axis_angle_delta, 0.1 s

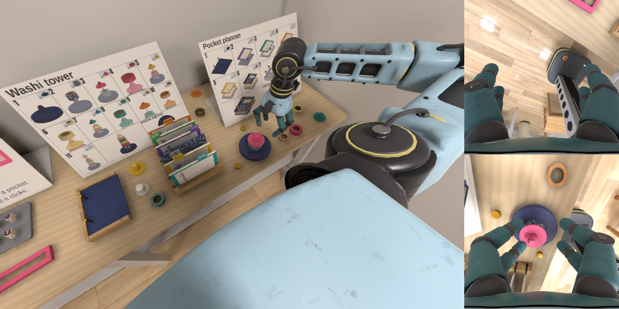R 315 -387 113, 0 1 -100, -100 -9 0, 47, tips 18 -32 131, 19 32 131, -19 31 131, -19 -31 131. L 267 433 248, -1 0 -100, 34 -94 -1, 112, tips 19 66 131, 19 -66 131, -19 -66 131, -19 66 131. Base. Head -40 59. Camera 103 -44 557, 40 -33 -85, -64 -77 0

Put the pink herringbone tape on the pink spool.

right position: -1.5 -6.9 -1.3; rotation: -0.01 0.01 -1.00 3.0; gripper: 4.8; thumb: 0.0 0.0 0.0; index: 0.0 0.0 0.0; middle: 0.0 0.0 0.0; ring: 0.0 0.0 0.0
left position: 0.0 0.0 0.0; rotation: 0.94 -0.34 -0.01 0.1
base: 0.0 0.0 0.0
